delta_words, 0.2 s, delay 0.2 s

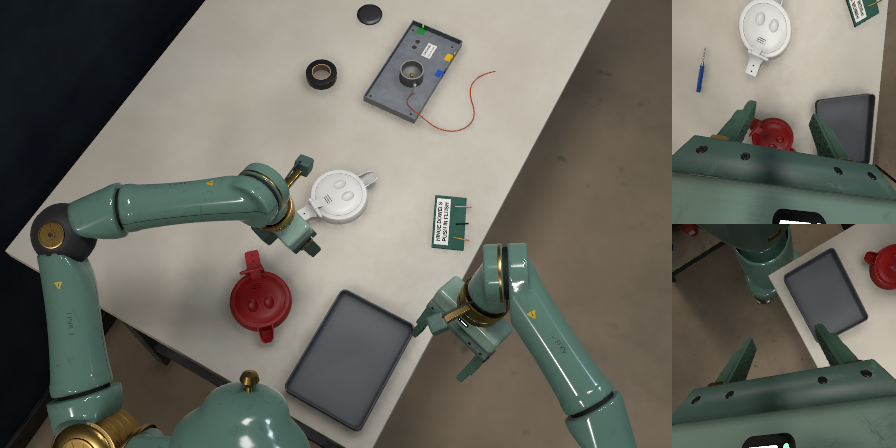R 127 1146 320, -33 91 -25, -69 -6 72, 83. L -100 1182 536, 20 97 16, 66 -1 -75, 75. Camera 1331, -3 91 42, 100 3 0

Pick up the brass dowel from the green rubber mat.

R left 6 down 1 away 6 tipnear 9 cw 12 tipleft 9 close 11 L right 92 down 23 away 13 tipaway 7 cw 14 tipright 6 close 16
